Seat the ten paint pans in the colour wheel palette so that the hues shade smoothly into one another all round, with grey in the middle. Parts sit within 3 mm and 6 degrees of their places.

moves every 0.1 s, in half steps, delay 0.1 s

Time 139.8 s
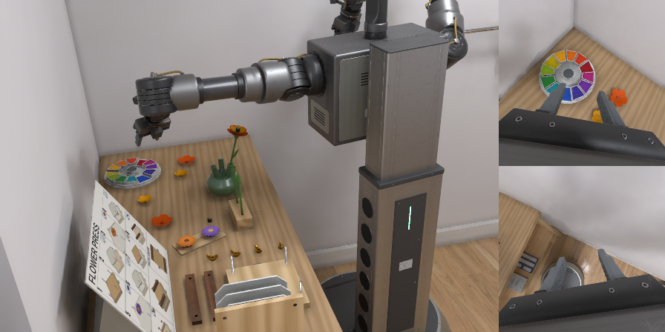C528 R576653750478592532566490574059e649568735 L403704682464579550582500558059e436628588

L532502487
L516500493
hold
hold
hold
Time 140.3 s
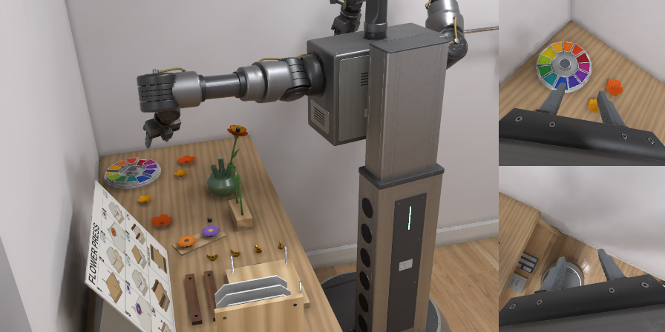C528 R576653750478592532566490574059e649568735 L412704678464579550582500557059e437625585

hold
hold
hold
hold
hold
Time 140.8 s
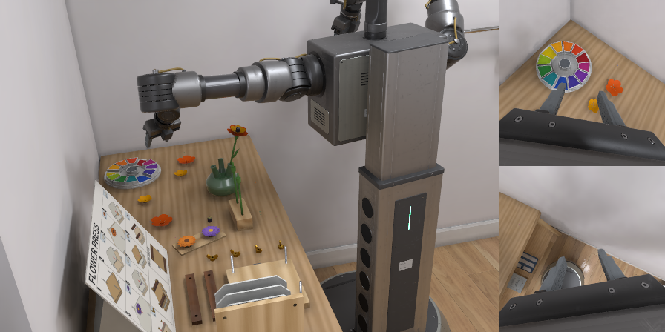C528 R576653750478592532566490574059e649568735 L412704678465579550582500557059e437625585

L500500500
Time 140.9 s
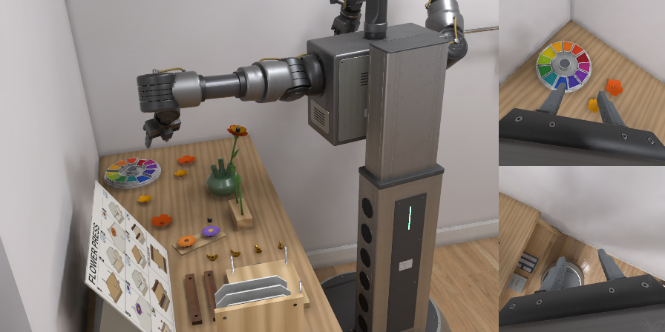C528 R576653750478592532566490574059e649568735 L412704678465579550582500557059e437625585

done
